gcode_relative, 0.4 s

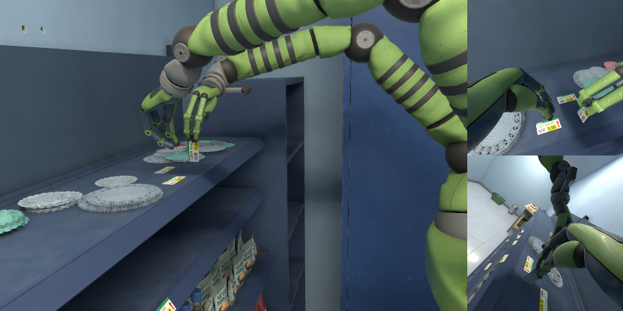R 725 11 1237, 19 42 -89, -4 91 42, 0, tips 14 34 146, 24 46 144, 6 47 144. L 733 108 1243, 2 -46 -89, -100 0 -2, 0, tips 15 -38 145, 25 -47 145, 5 -45 144. Camera 333 903 1382, 31 -93 -20, -95 -30 -4

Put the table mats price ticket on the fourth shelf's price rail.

T1 G91 G1 X-60.9 Y-24.9 Z5.8 A2.9 B-7.1 C0.9 S0.0
T2 G91 G1 X-59.8 Y-8.2 Z-6.2 A-1.3 B-5.0 C-0.9 S0.0
